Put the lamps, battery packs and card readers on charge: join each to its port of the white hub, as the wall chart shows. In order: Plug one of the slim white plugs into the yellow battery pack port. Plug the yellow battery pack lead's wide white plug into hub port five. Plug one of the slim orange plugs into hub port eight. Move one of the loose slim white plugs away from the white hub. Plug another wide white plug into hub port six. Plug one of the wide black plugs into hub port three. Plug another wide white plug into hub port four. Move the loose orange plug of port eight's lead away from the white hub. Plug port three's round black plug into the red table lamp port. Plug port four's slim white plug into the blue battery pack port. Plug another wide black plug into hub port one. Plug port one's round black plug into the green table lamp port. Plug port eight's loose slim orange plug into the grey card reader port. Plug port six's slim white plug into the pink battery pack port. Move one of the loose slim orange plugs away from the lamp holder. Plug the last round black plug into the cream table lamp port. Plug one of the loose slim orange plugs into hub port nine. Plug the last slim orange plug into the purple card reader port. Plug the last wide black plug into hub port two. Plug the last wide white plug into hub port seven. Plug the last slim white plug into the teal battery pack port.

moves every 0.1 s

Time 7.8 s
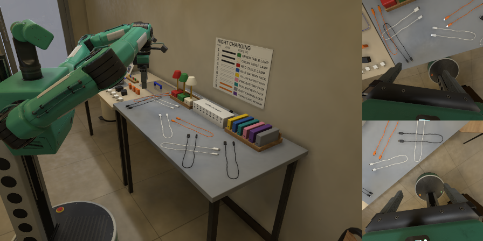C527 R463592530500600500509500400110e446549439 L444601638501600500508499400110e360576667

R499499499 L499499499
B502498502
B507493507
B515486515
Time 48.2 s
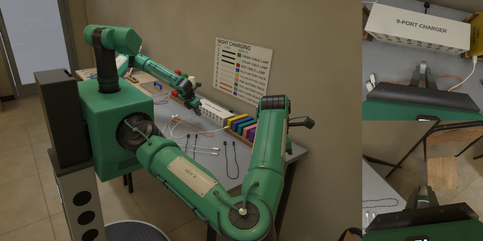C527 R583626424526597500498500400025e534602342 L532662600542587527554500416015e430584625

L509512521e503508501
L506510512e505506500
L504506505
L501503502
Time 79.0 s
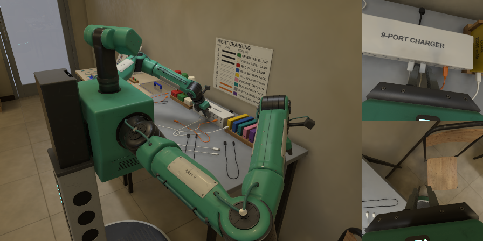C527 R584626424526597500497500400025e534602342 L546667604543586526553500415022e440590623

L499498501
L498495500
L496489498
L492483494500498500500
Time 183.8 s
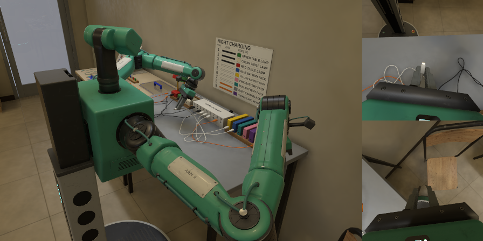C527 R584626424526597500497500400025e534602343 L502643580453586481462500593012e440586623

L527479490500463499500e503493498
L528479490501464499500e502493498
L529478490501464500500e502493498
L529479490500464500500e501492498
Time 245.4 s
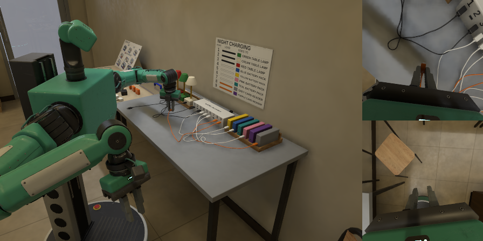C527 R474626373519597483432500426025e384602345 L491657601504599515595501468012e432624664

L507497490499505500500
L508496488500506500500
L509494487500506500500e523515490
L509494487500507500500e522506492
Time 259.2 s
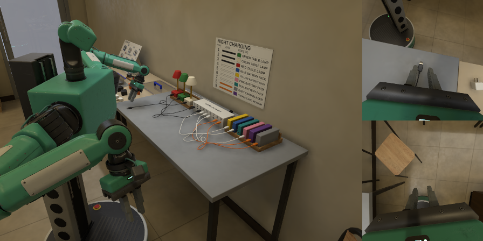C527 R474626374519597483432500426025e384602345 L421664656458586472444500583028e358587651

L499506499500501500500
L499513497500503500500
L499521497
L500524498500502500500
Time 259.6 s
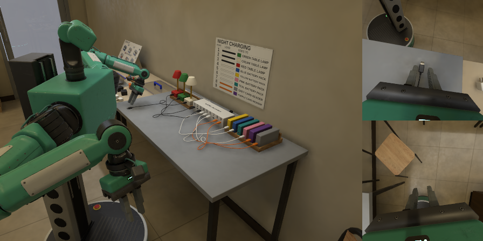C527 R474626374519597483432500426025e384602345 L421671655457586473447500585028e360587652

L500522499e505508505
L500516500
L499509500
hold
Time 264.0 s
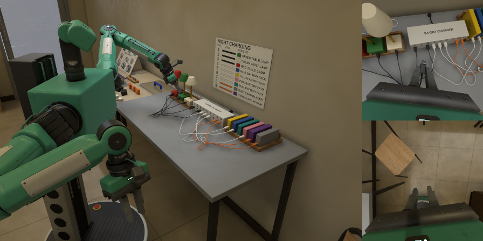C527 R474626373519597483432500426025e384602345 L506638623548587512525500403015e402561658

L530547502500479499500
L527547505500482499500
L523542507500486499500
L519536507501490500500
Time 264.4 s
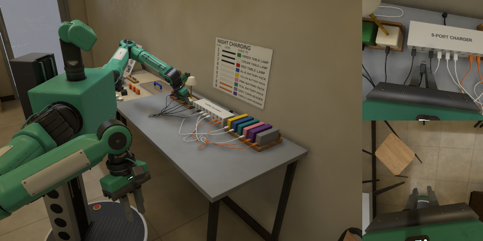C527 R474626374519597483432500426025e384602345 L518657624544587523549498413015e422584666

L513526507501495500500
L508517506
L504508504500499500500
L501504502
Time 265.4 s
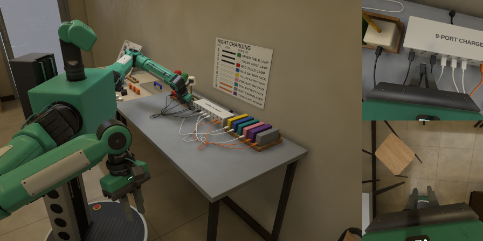C527 R474626373519597483432500426025e384602345 L523666626542587526554499416015e427595666

L506503509
L506502509
L506501507
L506500506
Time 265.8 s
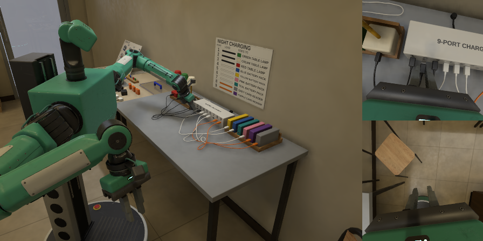C527 R474626374519597483432500426025e384602345 L526667630542587526553500415015e428597666

L507499505
L508498506
L509497507
L510498508
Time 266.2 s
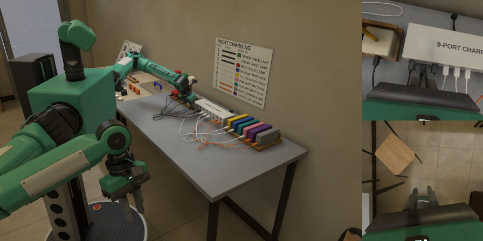C527 R474626373519597483432500426025e384602345 L528668631541588525553499415015e429600666

L510498509502500497500
L508498507
hold
hold
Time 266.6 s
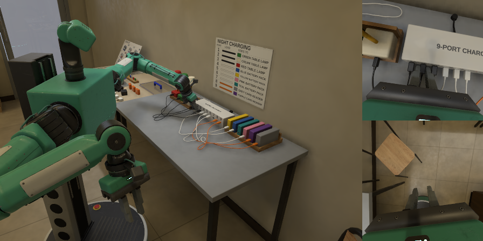C527 R474626373519597483432500426025e384602345 L529667631541588525553500415015e429601666

L504498504
L500498502
L499498501
L497498500
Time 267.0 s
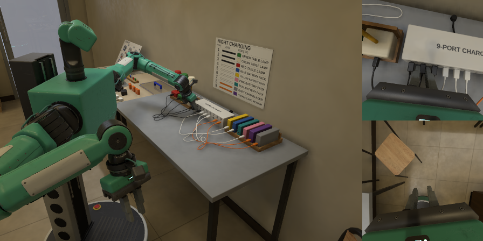C527 R474626374519597483432500426025e384602345 L529668631542587526553500415015e429600666

hold
hold
L498497499500500500510
L498497499500500500507
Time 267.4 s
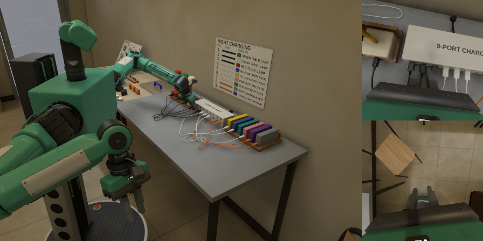C527 R474626374519597483432500426025e384602345 L528667631543586526553499415025e429599667

hold
L498496500
L497491499
L491483500500501500500
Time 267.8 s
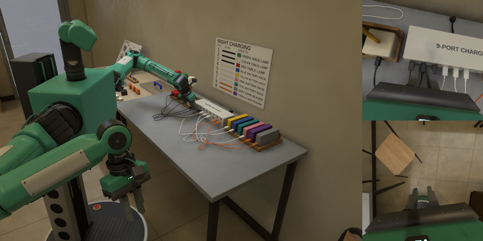C527 R474626374519597483432500426025e384602345 L528666631543586526553499415022e428597666

L484478503500504501500
L473477509499508502500
L463480517498512504503
L453485525497517505500
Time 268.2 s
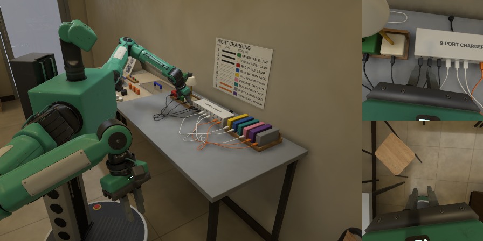C527 R474626374519597483432500426025e384602345 L518657635543588521544500410024e418574663

L447489531497520506500e448439473
L444491535498521507500e447456474
L445492537498521507500e449475479
L448493539499521507500e450495486
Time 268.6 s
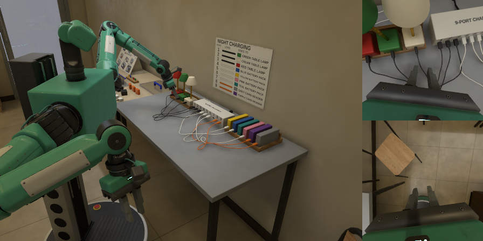C527 R474626373519597483432500426025e384602345 L496653649539592507516500401025e396554653

L451494542500522506500
L457495547501523506500
L464496552501524506500
L470497557502524506500
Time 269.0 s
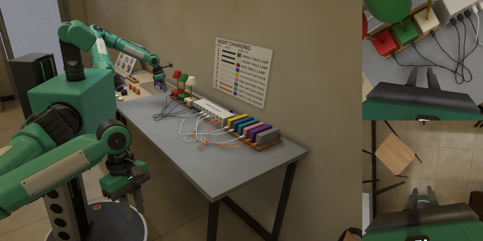C527 R474626373519597483432500426025e384602345 L479651669533594496484502401025e378561652

L474497560503524506500
L476497562504524505500
L478497562505523505500
L481497559505522504500
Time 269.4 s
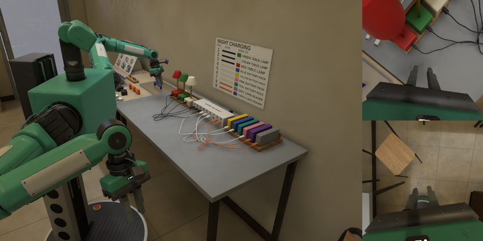C527 R474626374519597483432500426025e384602345 L470650695525596491452505412025e377571656

L487497555505520503500
L498499546504516502500
L509500536504513502500
L520501527503509501500
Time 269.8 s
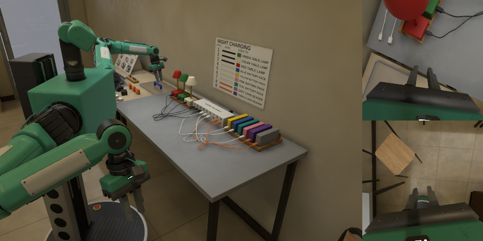C527 R474626374519597483432500426025e384602345 L469650715521597491432508427025e386579662

L528502521503507501500
L531503518503505500500
L531502517502504500500
L531502517502504500500
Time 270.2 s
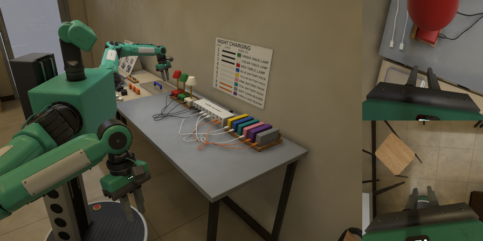C527 R474626374519597483432500426025e384602345 L481651723520598492427510433025e400585666

L532502517502505499500
L531502517503505499500
L531501517503504499500
L530501516502504499500
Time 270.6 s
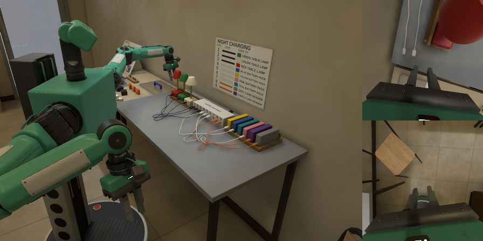C527 R474626374519597483432500426025e384602345 L494652730521598493422512438025e416595668

L528501515502504499500
L522502512502503500500
L516501508502502500500
L509499504
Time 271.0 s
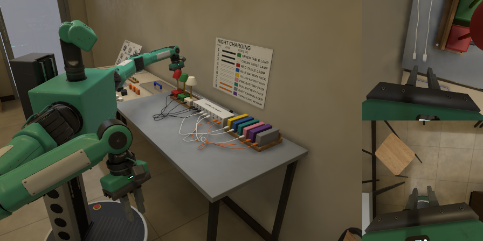C527 R474626374519597483432500426025e384602345 L504653734521598494420514442025e433605666

L503498502
hold
hold
hold
hold
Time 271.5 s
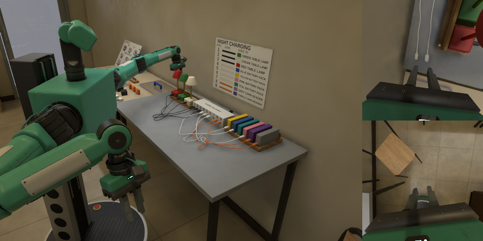C527 R474626374519597483432500426025e384602345 L505653735521598494419514443025e436605665

hold
L499498498
hold
hold
hold
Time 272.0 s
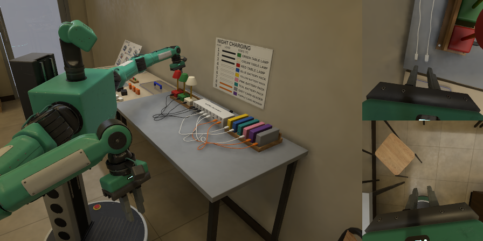C527 R474626374519597483432500426025e384602345 L505653735521598495419514443025e435605665

L500505497
L501512495499499500500
L501520493499497500500
L502525492500496499500
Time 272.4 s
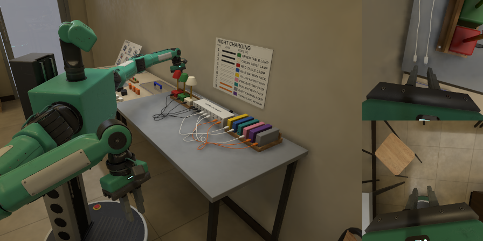C527 R474626374519597483432500426025e384602345 L506658733521598494420514441025e434605666

L501528491500497499500
L501527492499498500500
L502525494499498500500
L502523496
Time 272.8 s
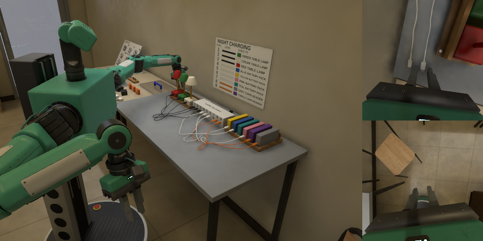C527 R474626374519597483432500426025e384602345 L507670730522597494423513438025e432605666

L500517498
L499511499
L499505499
L499502499
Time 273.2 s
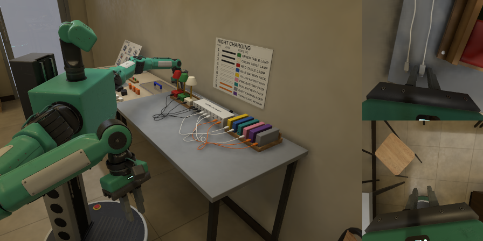C527 R474626374519597483432500426025e384602345 L507676730522597494423513437025e432607666

hold
L499499499
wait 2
L499499499
L499500499
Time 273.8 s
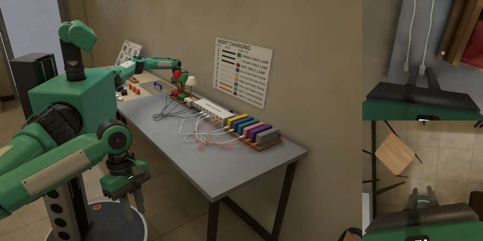C527 R474626374519597483432500426025e384602345 L507676730522597494423514437025e432607666

L499501499
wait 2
L500499499
L500499499500500500475
hold
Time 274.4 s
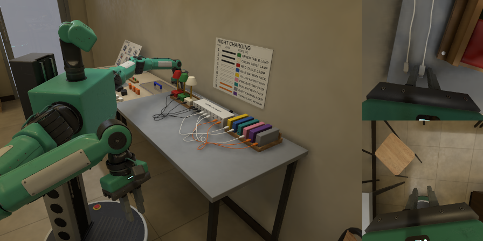C527 R474626374519597483432500426025e384602345 L507677730522597494423513437023e432607666

hold
hold
L499498500
L497495502
L494490504500498500500
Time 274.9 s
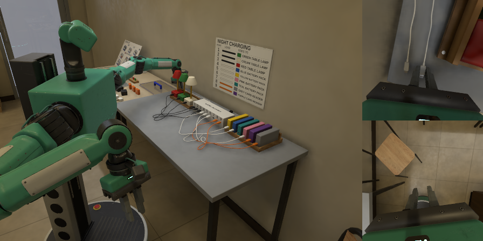C527 R474626374519597483432500426025e384602345 L507676730522597494423513437015e432607666

L489485509500493500500
L483482512500487500500
L477483511499480501500
L472486507498474502500
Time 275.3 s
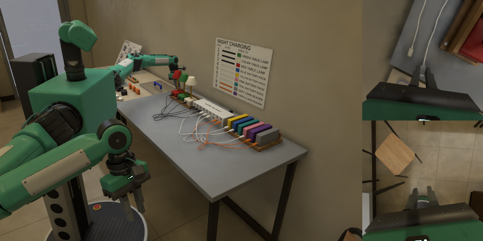C527 R474626374519597483432500426025e384602345 L500670735521598498439512422015e428603667

L470490500497469502500
L468492494497467501500
L466494488497466501500
L465495484497465501500
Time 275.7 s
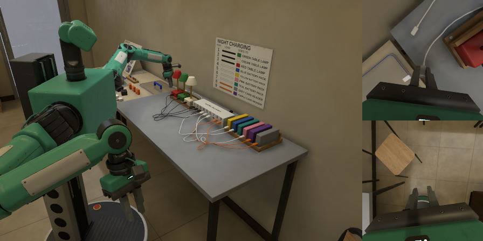C527 R474626374519597483432500426025e384602345 L487667733519598504482507402015e416588667

L465497479497466500500
L464498476497466500500
L463498473497466500500
L463499472498466500500
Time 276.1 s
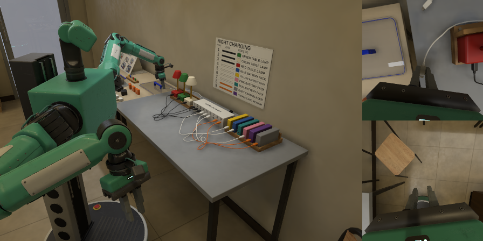C527 R474626374519597483432500426025e384602345 L472667724516598509531504405015e404572663

L464499471498468499500
L466500470498470499500
L468501468498472499500
L470503466498474499500
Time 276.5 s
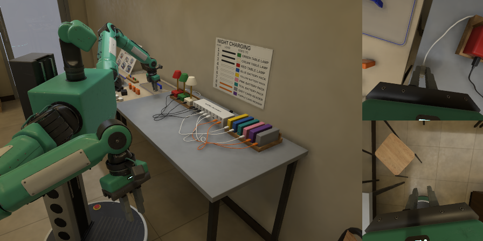C527 R474626374519597483432500426025e384602345 L457668711512598513568501426015e397557656

L472504466499477499500
L474506468499480500500
L479509474499484500500
L484512481499489500500
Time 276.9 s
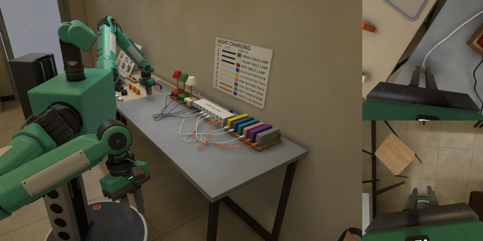C527 R474626373519597483432500426025e384602345 L448671700510598515585500447015e398547649

L491513489499494500500
L495512495500497500500e510501502
L498508499500499500500e508502503
L499504500
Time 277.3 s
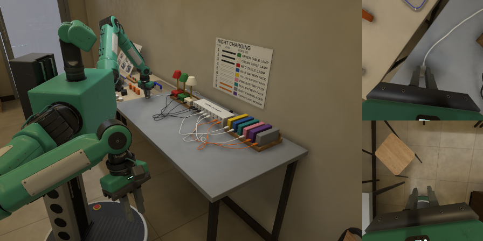C527 R474626374519597483432500426025e384602345 L446676698509599515587500450015e402547650

hold
hold
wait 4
L500500500
hold
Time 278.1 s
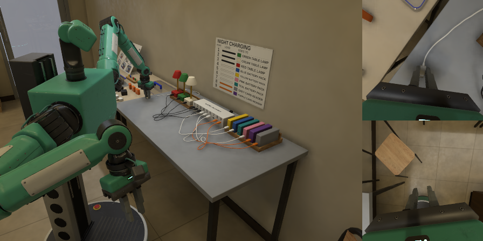C527 R474626374519597483432500426025e384602345 L446676698509599515587500450015e402547650

hold
L499499500
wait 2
L499499500500500500510
L499499500500500500508
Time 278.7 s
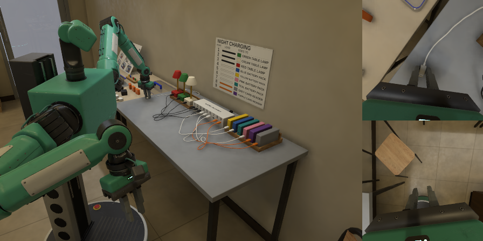C527 R474626374519597483432500426025e384602345 L446676698509599515587500450025e402547650

hold
hold
hold
L499495499
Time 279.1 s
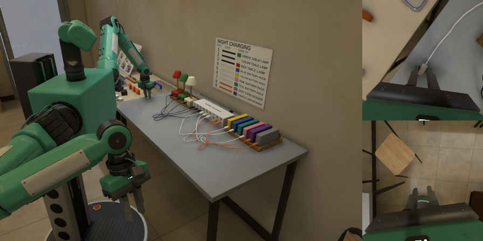C527 R474626374519597483432500426025e384602345 L446676698509599515587500450023e402547650

L498490498
L497480496
L496472493500501500500
L495467492500505499500
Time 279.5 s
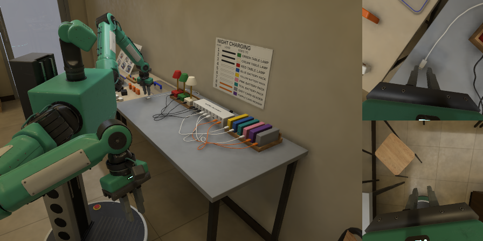C527 R474626374519597483432500426025e384602345 L445667696509599515586500449023e398542646

L495468492500510499500
L497476495501518499500
L500485498501525499500e470506495
L501493501501531499500e468517501
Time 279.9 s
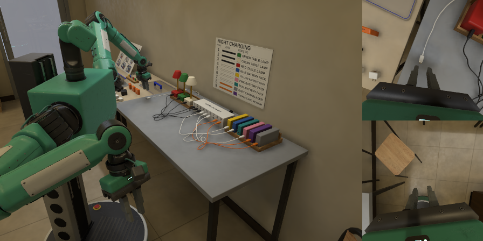C527 R474626373519597483432500426025e384602345 L445658694514598513568499427023e386541642

L502498502501535498500e466525505
L502500502501537498500
L502500502500537498503
L502500501500537498500
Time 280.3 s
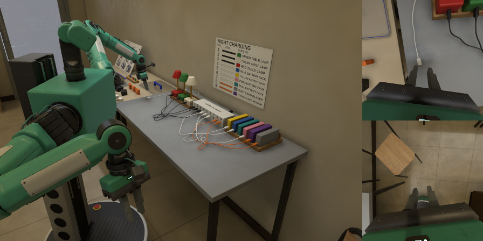C527 R474626374519597483432500426025e384602345 L446658695522598504522499402026e372552645

L502500501500537498500
L501500501500537498500
L501500501500537497500e491527509
L501500501500537497500
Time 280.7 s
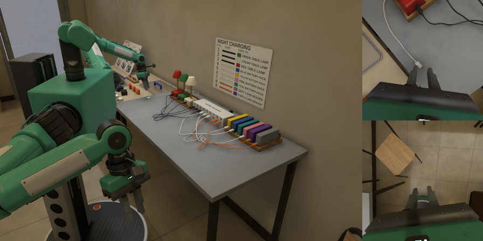C527 R474626374519597483432500426025e384602345 L447658695524597492469500405026e365566648

L501500501499537498500
L501500501499537498500
L500500501499537498500
L499500501499537499500
